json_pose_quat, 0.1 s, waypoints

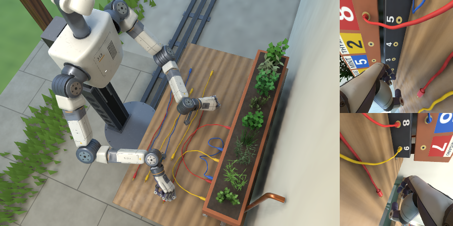R 566 -458 62, -6 -74 -67, 100 -8 0, 16, tips 17 25 107, 17 69 108, 7 43 75, -10 41 66, -21 39 60. L 607 128 65, -6 74 -67, -100 -8 -1, 16, tips 17 -25 106, 17 -69 108, 6 -43 74, -10 -40 66, -22 -39 60. Base. Camera 799 -553 1422, -26 35 -90, 91 40 -10
{"right": {"position": [0.566, -0.458, 0.062], "rotation": [0.277, 0.670, 0.621, -0.299], "gripper": 0.016, "thumb": [0.017, 0.025, 0.107], "index": [0.017, 0.069, 0.108], "middle": [0.007, 0.043, 0.075], "ring": [-0.010, 0.041, 0.066], "little": [-0.021, 0.039, 0.060]}, "left": {"position": [0.607, 0.128, 0.065], "rotation": [0.276, -0.673, 0.619, 0.296], "gripper": 0.016, "thumb": [0.017, -0.025, 0.106], "index": [0.017, -0.069, 0.108], "middle": [0.006, -0.043, 0.074], "ring": [-0.010, -0.040, 0.066], "little": [-0.022, -0.039, 0.060]}, "base": [0.000, 0.000, 0.000]}

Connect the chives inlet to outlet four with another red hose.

{"right": {"position": [0.566, -0.458, 0.061], "rotation": [0.278, 0.668, 0.623, -0.298], "index": [0.017, 0.069, 0.107], "little": [-0.021, 0.039, 0.059]}, "left": {"position": [0.572, 0.128, 0.062], "rotation": [0.277, -0.669, 0.622, 0.298], "gripper": 0.015, "index": [0.016, -0.068, 0.107], "middle": [0.006, -0.044, 0.074], "little": [-0.021, -0.040, 0.060]}, "base": [0.000, 0.000, 0.001]}
